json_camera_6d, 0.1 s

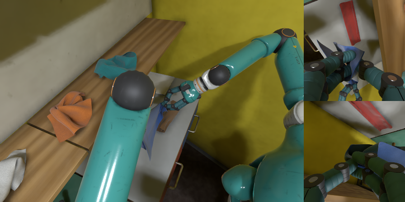R 57 12 749, -77 44 46, 22 87 -45, 0, tips 0 -4 144, 12 5 146, -12 0 144. L -67 69 519, -16 36 92, -63 -75 19, 0, tips 0 4 147, 12 -6 147, -12 -5 147. Base. Camera 1659, -7 -70 -71
{"right": {"position": [0.057, 0.012, 0.749], "rotation": [0.597, 0.242, 0.765, 0.223, 0.866, -0.448], "gripper": 0.000, "thumb": [0.000, -0.004, 0.144], "index": [0.012, 0.005, 0.146], "middle": [-0.012, 0.000, 0.144]}, "left": {"position": [-0.067, 0.069, 0.519], "rotation": [-0.759, 0.552, -0.344, -0.632, -0.753, 0.186], "gripper": 0.000, "thumb": [0.000, 0.004, 0.147], "index": [0.012, -0.006, 0.147], "middle": [-0.012, -0.005, 0.147]}, "base": [0.000, 0.000, 0.000]}

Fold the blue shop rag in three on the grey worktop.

{"right": {"position": [0.061, 0.013, 0.750], "rotation": [0.570, 0.280, 0.772, 0.229, 0.849, -0.476], "gripper": 0.000, "thumb": [0.000, -0.013, 0.144], "index": [0.012, 0.013, 0.145], "middle": [-0.012, 0.012, 0.145]}, "left": {"position": [-0.068, 0.062, 0.525], "rotation": [-0.773, 0.525, -0.358, -0.617, -0.754, 0.227], "gripper": 0.000, "thumb": [0.000, -0.012, 0.138], "index": [0.012, 0.007, 0.141], "middle": [-0.012, 0.007, 0.141]}, "base": [0.000, 0.000, 0.000]}
